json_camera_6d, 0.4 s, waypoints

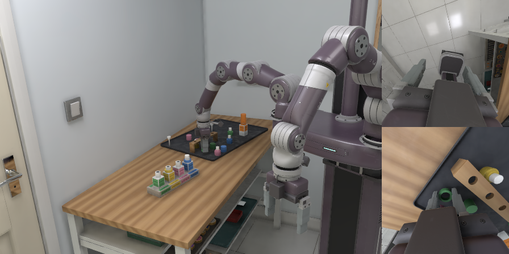R 72 112 1849, 5 94 33, -16 -32 93, 33. L 243 236 913, 5 95 32, -58 -23 78, 94. Base. Camera 742, -5 -94 -32
{"right": {"position": [0.072, 0.112, 1.849], "rotation": [-0.986, 0.099, -0.134, -0.159, -0.324, 0.933], "gripper": 0.033}, "left": {"position": [0.243, 0.236, 0.913], "rotation": [-0.814, 0.229, -0.534, -0.578, -0.233, 0.782], "gripper": 0.094}, "base": [0.000, 0.000, 0.000]}

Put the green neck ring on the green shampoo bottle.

{"right": {"position": [0.054, 0.076, 1.765], "rotation": [-0.980, 0.108, -0.168, -0.194, -0.314, 0.929], "gripper": 0.027}, "left": {"position": [0.243, 0.236, 0.913], "rotation": [-0.814, 0.229, -0.534, -0.578, -0.235, 0.781], "gripper": 0.094}, "base": [0.000, 0.000, 0.000]}
